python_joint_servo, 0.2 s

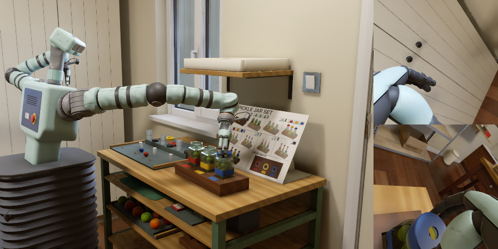R joints 94 75 -112 38 -128 124 -98, 456 -661 146, 0 0 -100, -86 -52 0, 52, tips 9 7 104, 21 70 105, 6 73 106. L joints 124 127 -77 131 -161 155 -160, 305 466 347, 0 -1 -100, -41 -91 1, 81, tips 13 10 103, 18 -89 104, 3 -90 105. Torso joints 199. Base. Camera -529 -1642 525, 62 76 -19, 78 -63 -1
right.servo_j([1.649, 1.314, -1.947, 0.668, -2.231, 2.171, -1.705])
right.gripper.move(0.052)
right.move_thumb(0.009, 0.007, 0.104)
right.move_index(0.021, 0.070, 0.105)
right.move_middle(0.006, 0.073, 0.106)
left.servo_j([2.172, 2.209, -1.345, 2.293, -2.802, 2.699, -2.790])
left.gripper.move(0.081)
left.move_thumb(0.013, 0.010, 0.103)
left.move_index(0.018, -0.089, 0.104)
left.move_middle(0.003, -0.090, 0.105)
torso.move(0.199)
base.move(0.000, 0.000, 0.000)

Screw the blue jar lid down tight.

right.servo_j([1.650, 1.311, -1.951, 0.661, -2.230, 2.184, -1.705])
right.move_thumb(0.003, 0.006, 0.103)
right.move_index(0.023, 0.071, 0.105)
right.move_middle(0.007, 0.073, 0.106)
left.servo_j([2.173, 2.211, -1.346, 2.294, -2.801, 2.697, -2.791])
